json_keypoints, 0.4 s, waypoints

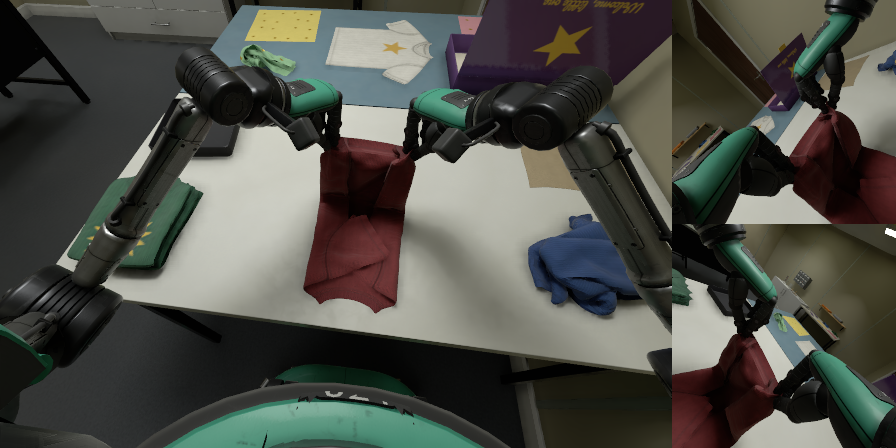R 492 -75 965, 21 15 -97, 80 54 25, 0, tips 14 37 125, 21 51 126, 4 53 126, -13 47 122, -28 48 110. L 497 65 966, 22 -14 -97, -79 56 -26, 0, tips 15 -40 125, 21 -50 126, 4 -50 126, -12 -48 122, -28 -49 110. Base. Head 6 51. Camera 121 8 1297, 53 7 -84, 11 -99 -1
{"right": {"points": [467.3, -92.4, 1080.9, 483.8, -80.5, 962.2, 500.0, -69.5, 967.3], "thumb": [14.3, 37.2, 125.3], "index": [21.3, 51.3, 125.9], "middle": [3.8, 53.3, 126.1], "ring": [-12.8, 47.3, 122.1], "little": [-27.8, 48.5, 109.5]}, "left": {"points": [471.3, 82.4, 1082.0, 489.4, 70.7, 963.5, 505.1, 59.5, 968.7], "thumb": [14.8, -40.1, 125.1], "index": [21.4, -50.4, 125.7], "middle": [4.2, -50.2, 125.8], "ring": [-12.3, -47.6, 122.1], "little": [-27.9, -48.6, 109.5]}, "base": [0.0, 0.0, 0.000], "head": [0.110, 0.892]}

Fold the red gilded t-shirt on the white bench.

{"right": {"points": [417.5, -95.6, 1065.5, 442.6, -78.4, 949.0, 458.2, -67.9, 955.7], "thumb": [19.1, 72.9, 108.3], "index": [19.0, 31.2, 117.0], "middle": [4.7, 42.4, 120.2], "ring": [-12.7, 46.9, 121.9], "little": [-27.7, 48.4, 109.5]}, "left": {"points": [422.8, 91.6, 1067.8, 448.3, 73.8, 951.4, 463.6, 62.9, 958.2], "thumb": [18.9, -73.9, 108.4], "index": [18.7, -31.4, 117.3], "middle": [4.7, -40.2, 120.7], "ring": [-12.3, -47.3, 122.0], "little": [-27.9, -48.5, 109.5]}}
